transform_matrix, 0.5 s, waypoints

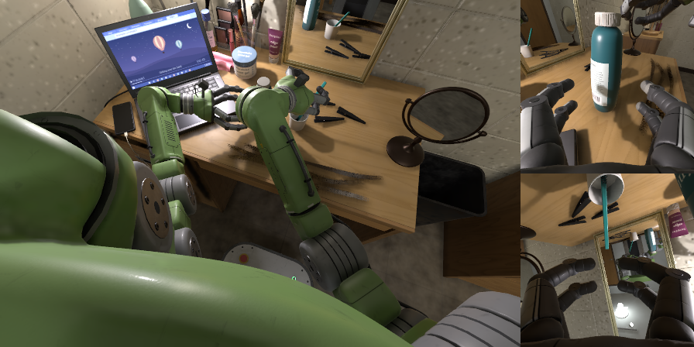R 572 57 197, 84 -26 -47, 38 91 17, 29, tips 18 -22 131, 18 22 130, -18 22 131, -18 -23 130. L 527 245 94, 45 -86 -25, -89 -46 2, 96, tips 19 56 146, 18 -56 147, -18 -55 147, -18 55 146. Camera 89 23 645, 40 15 -90, 35 -94 0
right matrix: -0.382 0.377 0.844 0.572 0.319 0.911 -0.263 0.057 -0.867 0.169 -0.468 0.197; gripper: 0.029; thumb: 0.018 -0.022 0.131; index: 0.018 0.022 0.130; middle: -0.018 0.022 0.131; ring: -0.018 -0.023 0.130
left matrix: 0.129 -0.885 0.447 0.527 -0.214 -0.465 -0.859 0.245 0.968 0.015 -0.249 0.094; gripper: 0.096; thumb: 0.019 0.056 0.146; index: 0.018 -0.056 0.147; middle: -0.018 -0.055 0.147; ring: -0.018 0.055 0.146

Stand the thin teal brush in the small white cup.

right matrix: -0.382 0.381 0.842 0.557 0.319 0.909 -0.267 0.062 -0.867 0.167 -0.469 0.221; thumb: 0.018 -0.023 0.130; index: 0.018 0.023 0.130; middle: -0.018 0.022 0.130
left matrix: 0.129 -0.885 0.447 0.528 -0.214 -0.465 -0.859 0.245 0.968 0.015 -0.249 0.094; index: 0.018 -0.056 0.146; ring: -0.018 0.056 0.146
